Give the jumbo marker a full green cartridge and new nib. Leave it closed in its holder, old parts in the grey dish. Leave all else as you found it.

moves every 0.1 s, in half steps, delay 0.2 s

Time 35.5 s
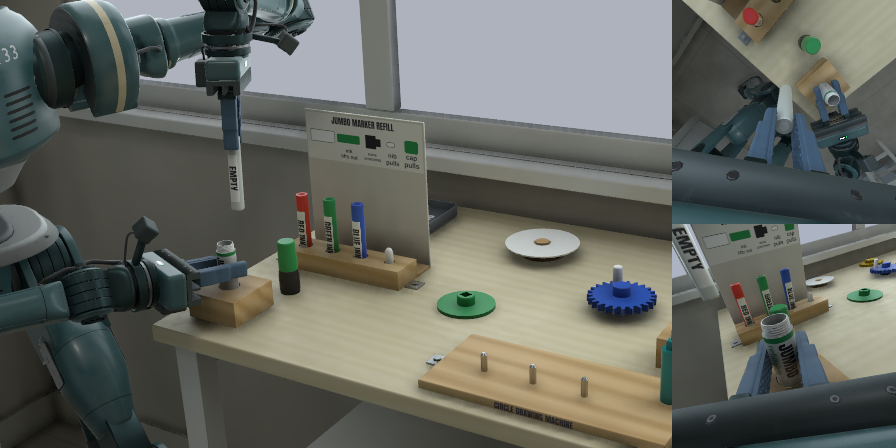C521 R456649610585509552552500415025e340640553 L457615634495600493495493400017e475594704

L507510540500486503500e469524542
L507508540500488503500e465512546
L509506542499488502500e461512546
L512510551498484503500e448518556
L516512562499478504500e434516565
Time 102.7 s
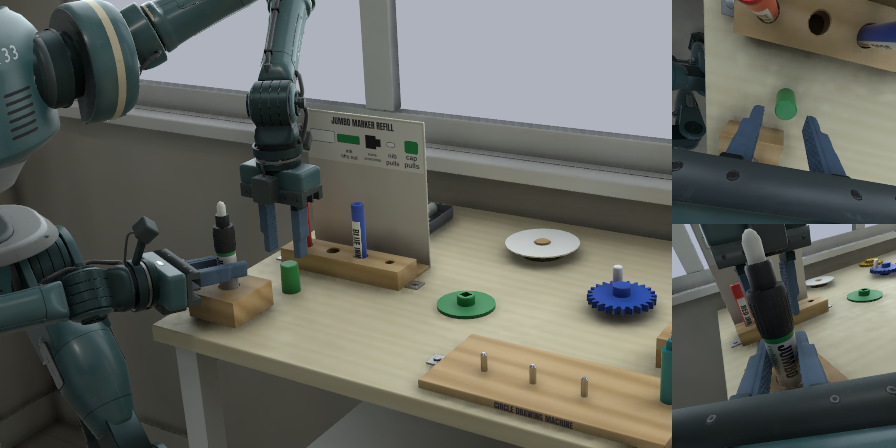C521 R456649610585509552552500415025e339641554 L473653621500600500580500440043e478558685

L503546500
L502542501
L502534501
L500520500
L500508500
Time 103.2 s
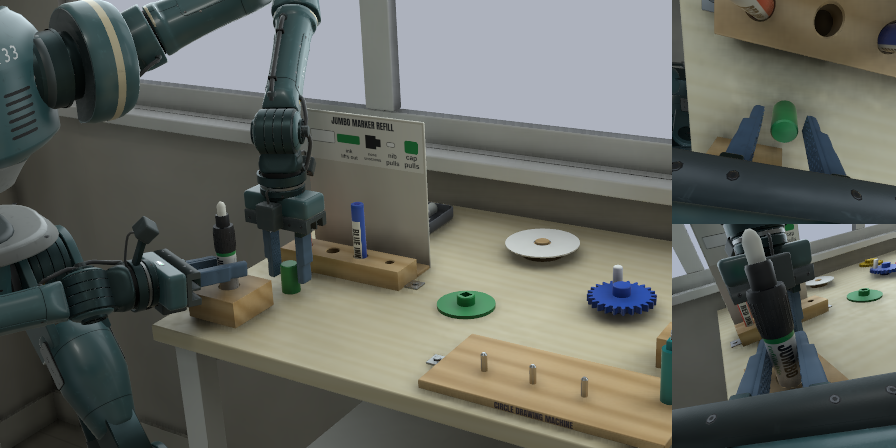C521 R456649610585509552552500415025e339641554 L473663622500600500580500440043e480561680

hold
L500500500500498500460
L500500500500498500460
L500500500500500500460
hold
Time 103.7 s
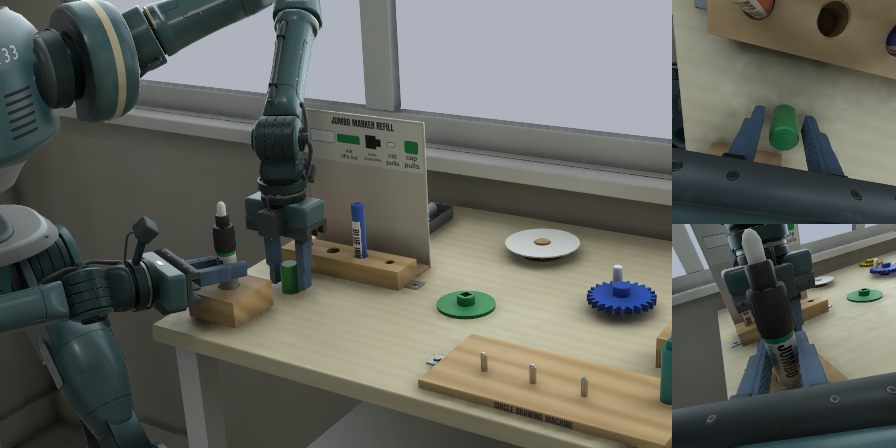C521 R456649610585509552552500415025e339641554 L473664621500600500581500441031e480562679

hold
hold
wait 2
L497478498
L495454496
L488430493
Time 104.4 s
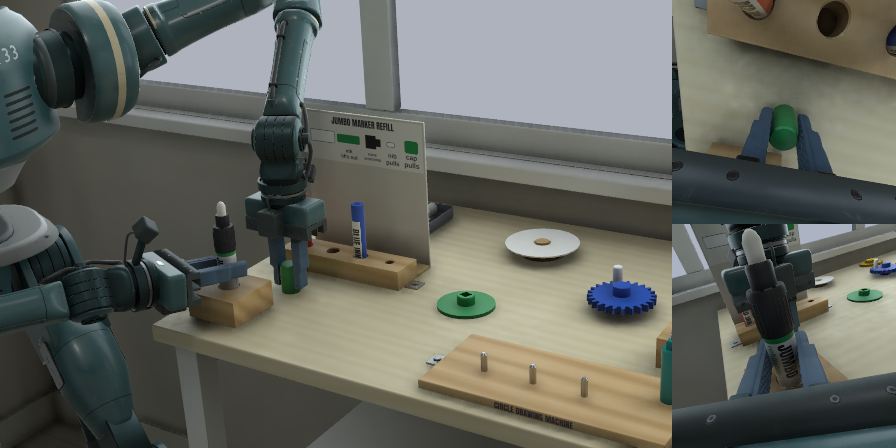C521 R456649610585509552552500415025e339641554 L473663621500600500581500441026e480561680

L481414488
L475402484
L472400481
L468398479
L465400476
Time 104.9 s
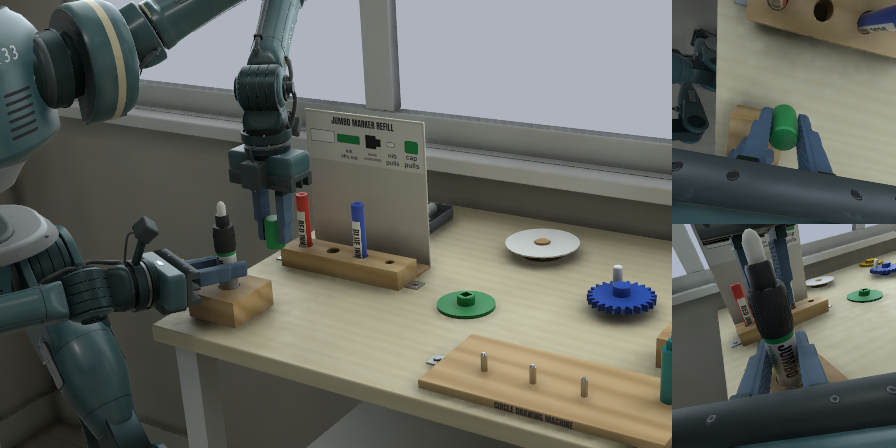C521 R456649610585509552552500415025e339641554 L468640618500600500581499441026e475553686

L458416473502502501500
L451440468
L451468466
L455488466
L473500480
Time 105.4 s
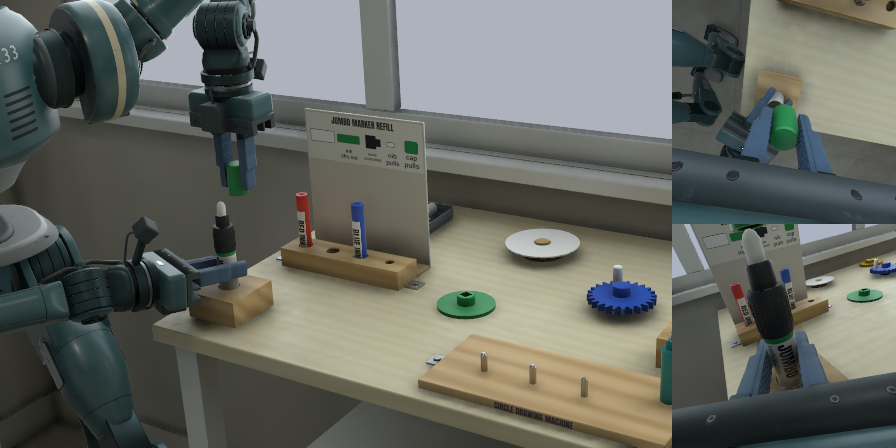C521 R456649610585509552552500415025e339641554 L457621610500600500580500441026e469541680

L489500492
hold
hold
L502506501
L502514501
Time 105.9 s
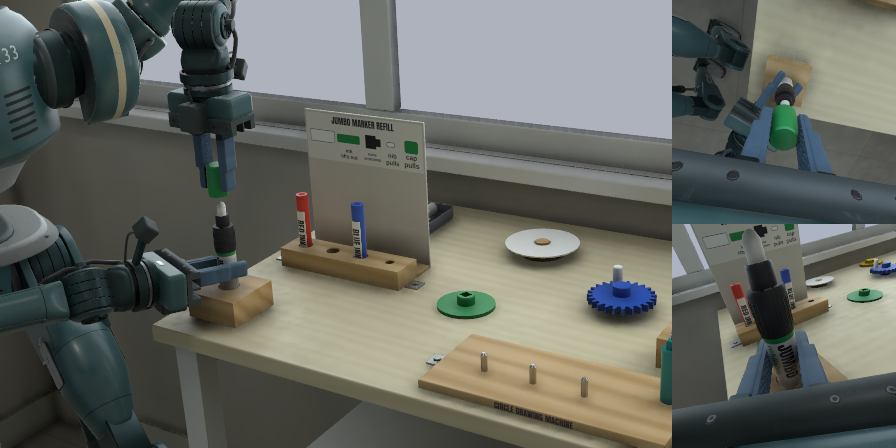C521 R456649610585509552552500415025e339641554 L453621607500600500580500441026e468539676

L503522500
L503526500
L502528501
L500530500
L500530500
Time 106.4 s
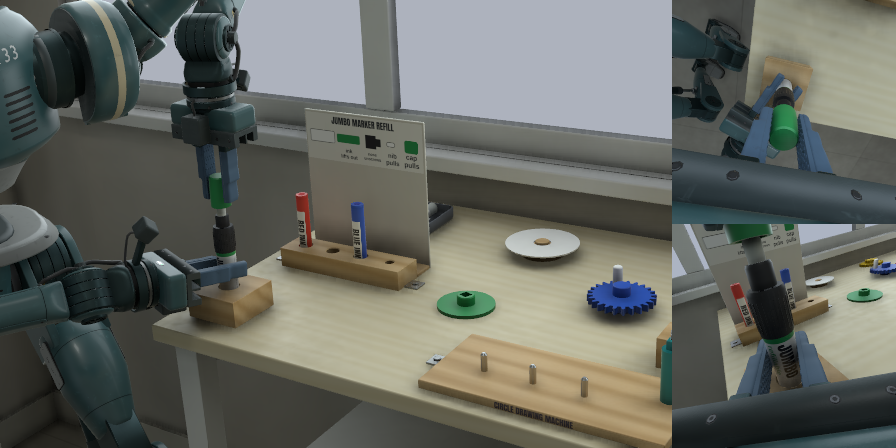C521 R456649610585509552552500415025e339641554 L454626607500600500580500441026e469540674

L500530500e508512489
L500528500
L500524500
L500524503
L500528503
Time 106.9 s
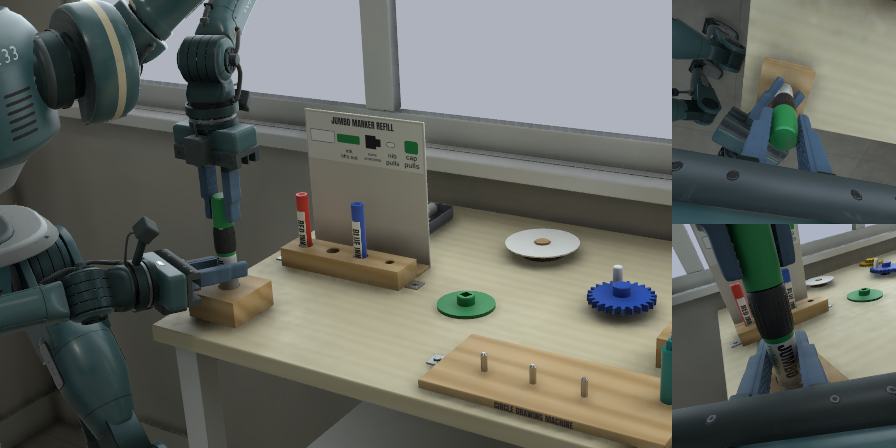C521 R456649610585508552552500415025e339641554 L453632607500600500580500440026e471542671

L502528504
hold
hold
L502518504
L502510504
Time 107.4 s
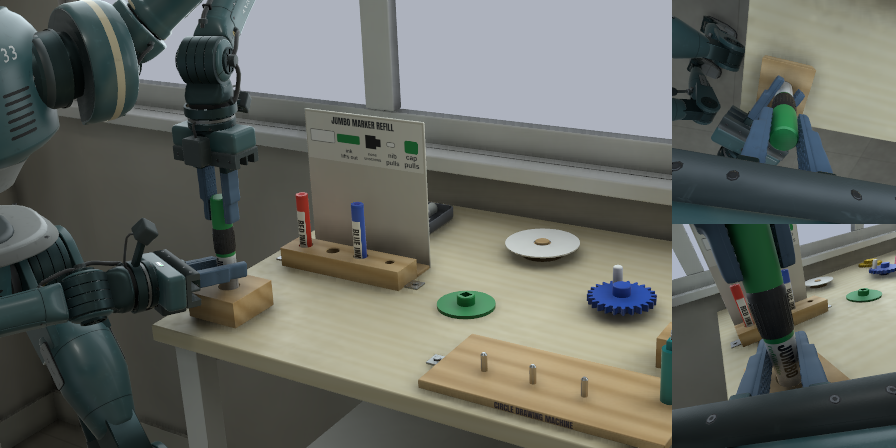C521 R456649610585508552552500414025e339642555 L453632607500600499580499440026e471542671

L502502504
L502494504
L500492503
hold
hold
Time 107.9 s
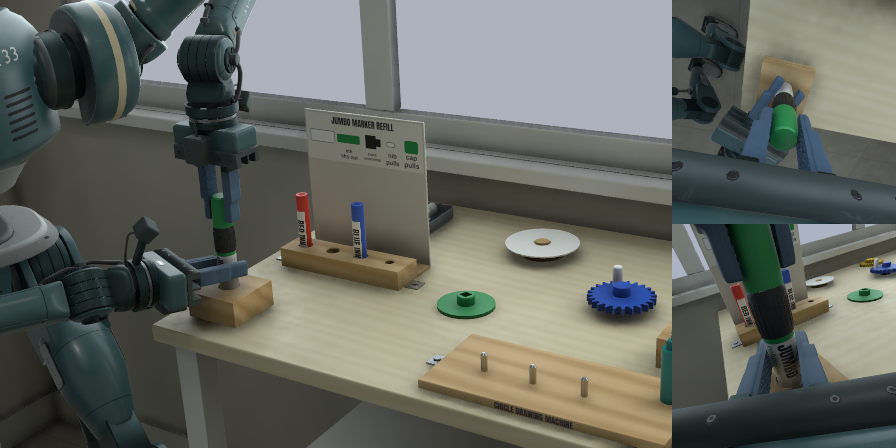C521 R456649610585508552552500415025e340641553 L454631607500600499580499440026e471542672

hold
L502498501503500500518
hold
hold
hold
hold
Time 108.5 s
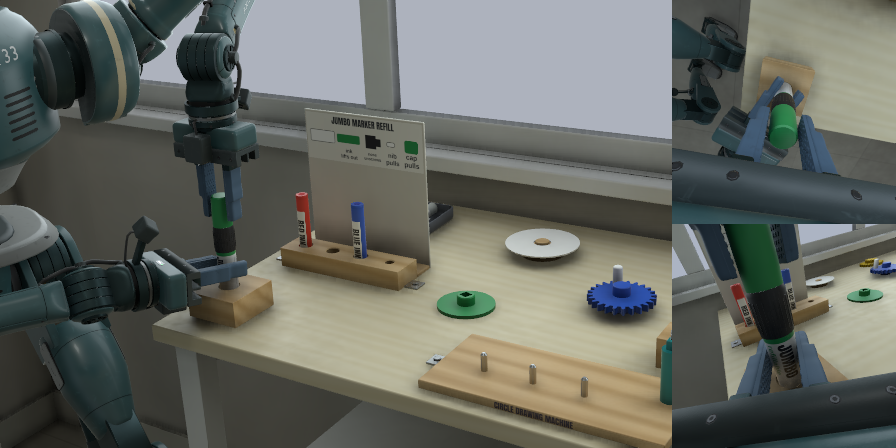C521 R456649610585509552552500415025e340641553 L454631607500600500580500440041e470541672

hold
R500500500500500500521 L500486500500500500516
L500462500
R491498496500500500530 L500434500
R477498488 L500416500
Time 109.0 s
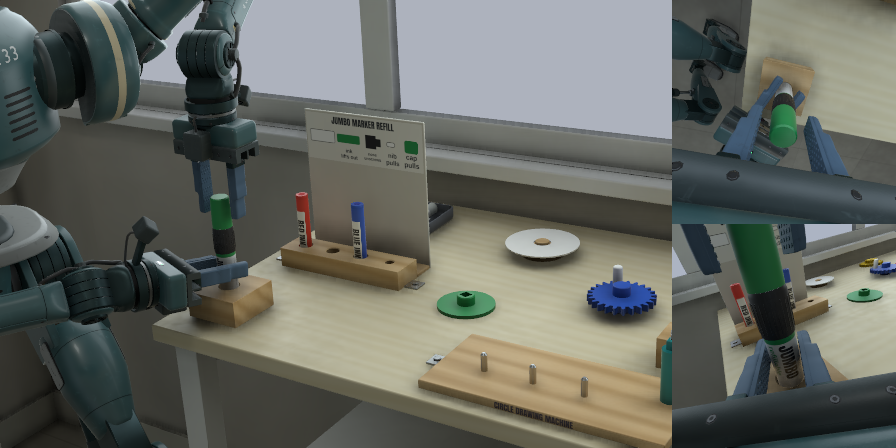C521 R456649610585509552552500415038e339641553 L454627607500600500580500440055e470540673

R462496477 L500412500
R450492470 L499424502
R444488465 L500448500
R439482464 L500478500
R441480466
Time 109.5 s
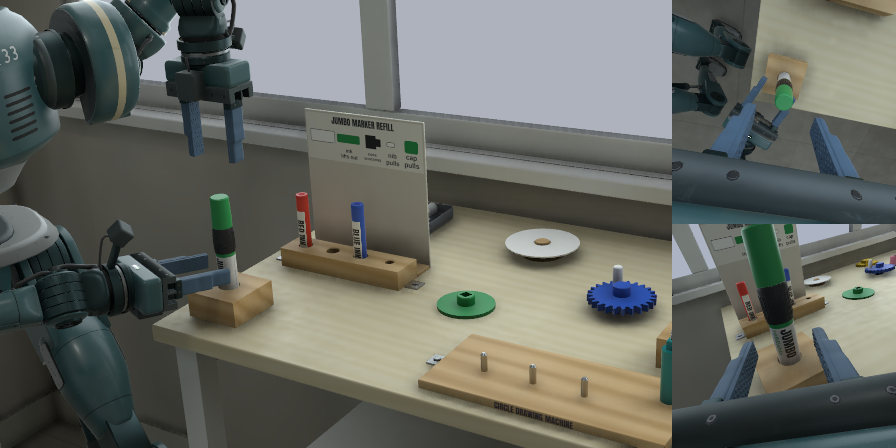C521 R446648604585509552552500415059e329639547 L454608607500600500581500441060e465536680

R448478469 L500500500
R466484479
R484492491
R497498500
hold
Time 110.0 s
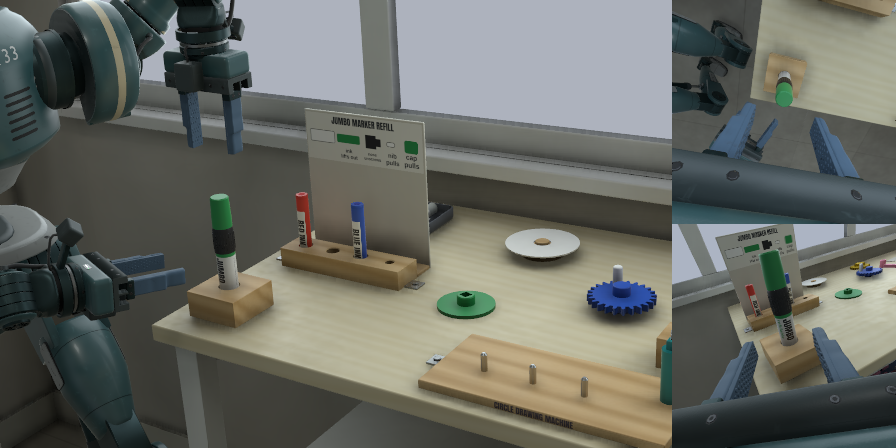C521 R435643597585509552552500415059e317637543 L454607607500600500581500441060e465536680

hold
hold
hold
hold
hold
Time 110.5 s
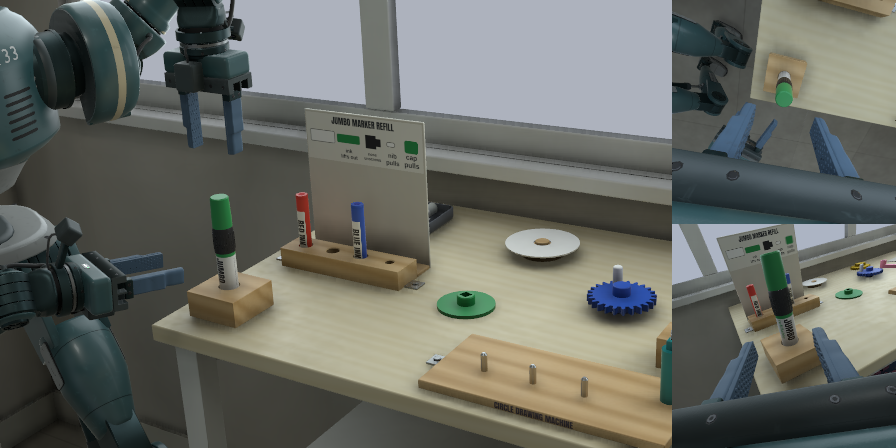C521 R435643597585509552552500415059e317637543 L454607607500600500581500441060e465536680

hold
hold
hold
hold
hold
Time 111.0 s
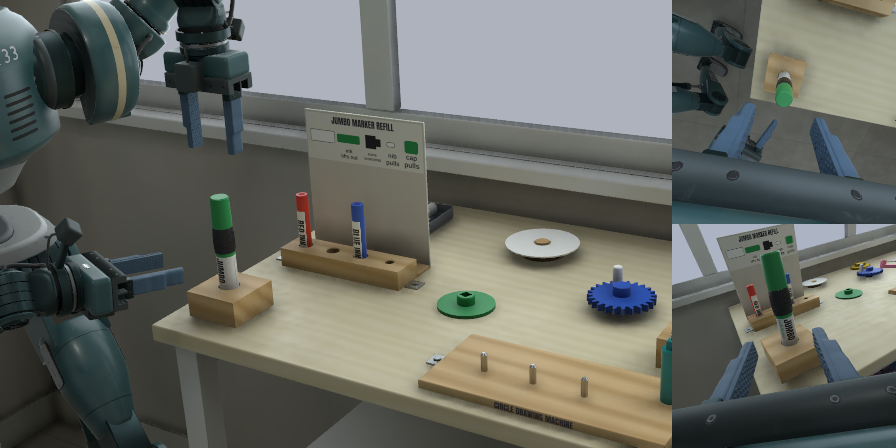C521 R435643597585509552552500415059e317637543 L454607607500600500581500441060e465536680

done
